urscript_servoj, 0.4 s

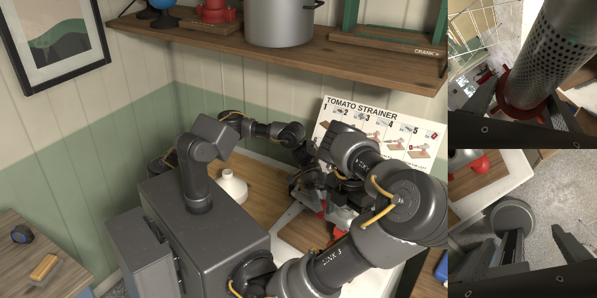R joints 159 31 -114 128 -64 54 -173, 342 -202 390, 0 0 -100, 0 -100 0, 85. L joints 86 29 -87 92 -47 34 102, 515 11 171, -27 -78 -57, 80 15 -58, 71. Torso joints 731. Base. Camera -235 -622 1076, 42 71 -56, 84 -54 -6
servoj([2.7735, 0.5374, -1.9848, 2.2284, -1.1090, 0.9445, -3.0144]) # right
rq_move(58) # right
servoj([1.5012, 0.5037, -1.5223, 1.6052, -0.8244, 0.5891, 1.7730]) # left
rq_move(90) # left
set_torso([0.731])
set_base([0.000, 0.000, 0.0000])

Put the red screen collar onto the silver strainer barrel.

servoj([2.7738, 0.5398, -1.9853, 2.2299, -1.1091, 0.9440, -3.0150]) # right
servoj([1.4991, 0.4828, -1.5166, 1.5936, -0.8193, 0.5797, 1.7799]) # left
rq_move(113) # left
set_base([0.000, 0.000, -0.0002])
